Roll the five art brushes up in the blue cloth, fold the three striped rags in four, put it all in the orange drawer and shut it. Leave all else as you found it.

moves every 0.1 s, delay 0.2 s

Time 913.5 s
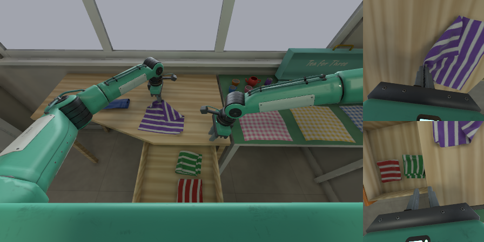C553 R534644339476597500500500600023e626548316 L468650407500600507492507401003e413589328 E500552

L501511510504500499500
L501510508503500500500
L500509507503500500500
L500506505
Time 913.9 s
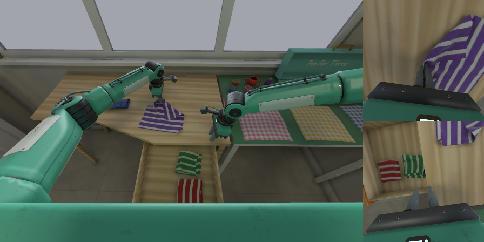C553 R534644339476597500500500600023e626548316 L469655412501599512492512401003e416591329 E500552

L500503503
L500500501501500500500
hold
hold
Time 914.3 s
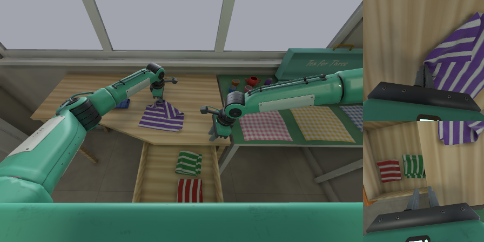C553 R534644339476597500500500600023e626548316 L469657414501599514492514401003e418592329 E500552

hold
hold
L500493497499500500500
L500487495
L500480493498500500500
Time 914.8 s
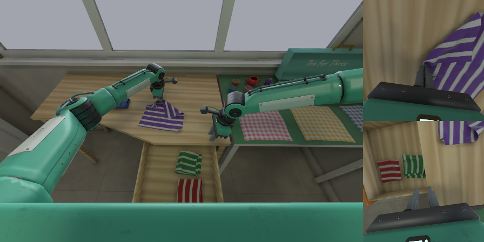C553 R534644339476597500500500600023e626548316 L469656414501599514492514401003e417592329 E500552

L499477491497500500500
L499474490497500500500
L499472489497500500500
L500470488497500500500
